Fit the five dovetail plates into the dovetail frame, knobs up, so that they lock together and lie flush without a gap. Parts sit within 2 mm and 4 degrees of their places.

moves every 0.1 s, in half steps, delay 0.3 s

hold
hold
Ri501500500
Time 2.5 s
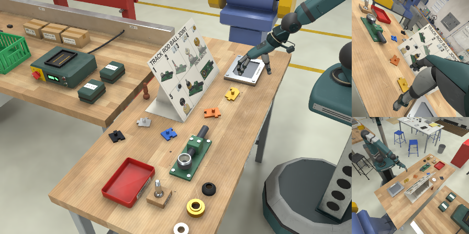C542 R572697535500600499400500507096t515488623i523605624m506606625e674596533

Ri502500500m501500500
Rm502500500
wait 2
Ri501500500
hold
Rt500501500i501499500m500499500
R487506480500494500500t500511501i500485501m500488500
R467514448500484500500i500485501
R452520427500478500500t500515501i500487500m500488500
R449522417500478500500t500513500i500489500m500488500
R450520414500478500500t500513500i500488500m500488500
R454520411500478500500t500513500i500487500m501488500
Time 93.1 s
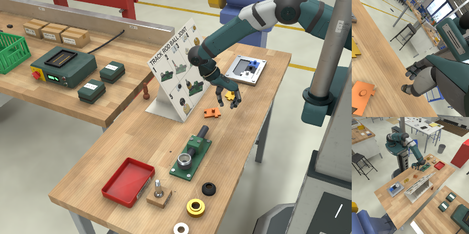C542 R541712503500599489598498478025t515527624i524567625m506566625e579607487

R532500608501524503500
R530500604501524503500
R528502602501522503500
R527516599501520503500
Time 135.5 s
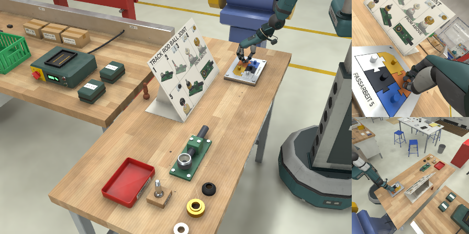C542 R577730611491599496401491511005t515534624i524550625m506557626e646600612

Rt500499500i499508499m499504500
Rt500502500m500501499
R502492501t500499500i499504500m500503500
R502480501
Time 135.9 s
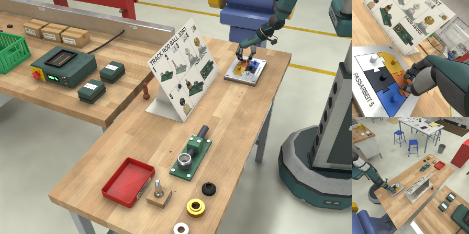C542 R576730611491599496401491511018t515528624i525559626m507563626e646600612

R500456500
R501428498
R513410499t500489500i500512500m500511500
R537408500t500481500i500519500m500518500
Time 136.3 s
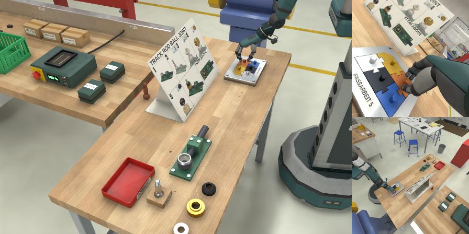C542 R577728611491599496401491511023t515528624i524565625m507566625e647598612

R556414499m500517500
R567422499
R566436501
R556452501
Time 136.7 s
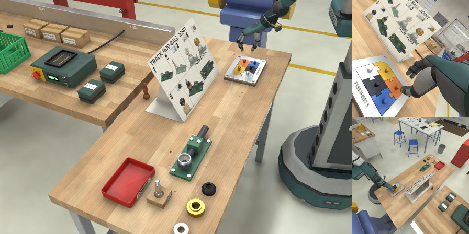C542 R580711611490599496401491511041t515519624i524576626m507576626e656584611

R539468500
R524480499
R513488499
hold
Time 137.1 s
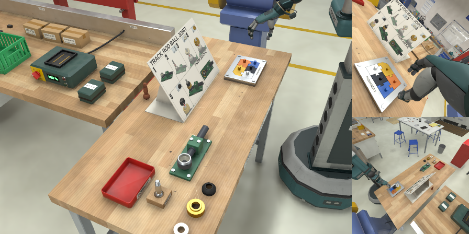C542 R593697611490599496401490511062t515508624i524585625m507585626e669571611

R502500501
hold
hold
hold
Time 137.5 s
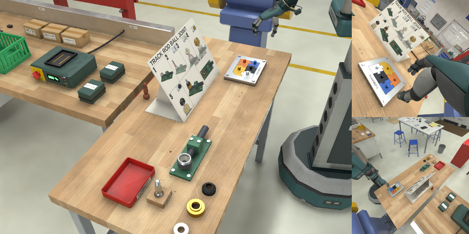C542 R597694610491599496401491511062t515508624i524585625m507586626e673568611

hold
hold
hold
hold
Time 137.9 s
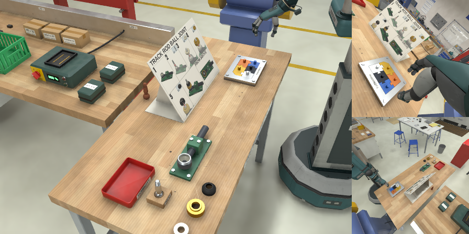C542 R597695610491600496401491511062t515508624i524585625m507586626e673568611

hold
hold
hold
hold
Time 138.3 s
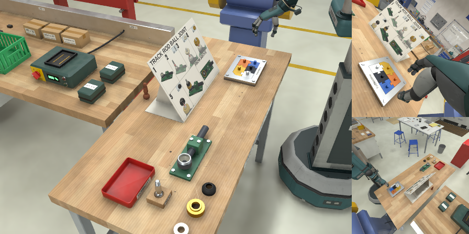C542 R597695610491600496401491511062t515508624i524585625m507586626e673568611

done
